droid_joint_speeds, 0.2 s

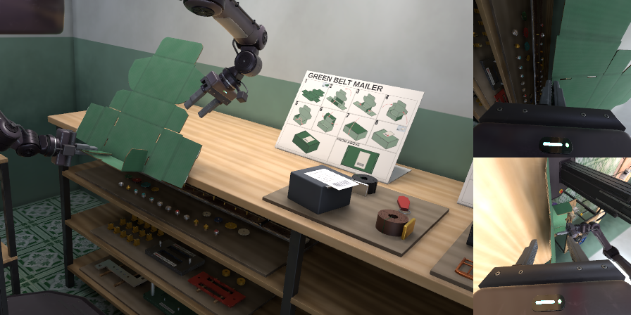R joints 78 35 -105 53 -83 48 21, 475 -215 967, -41 57 -71, -87 -1 50, 60. L joints -18 22 -60 73 55 17 -55, 325 105 776, 95 -18 -25, 26 1 97, 3. Torso joints 852. Base. Camera -454 -1149 1282, 73 60 -33, 65 -75 8

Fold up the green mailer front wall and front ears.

[0.00, 0.01, 0.01, 0.02, 0.01, -0.01, 0.01, 0.46, 0.00, 0.00, 0.00, 0.00, 0.00, 0.00, 0.00, 1.00, 0.000, 0.000, 0.000, 0.00]
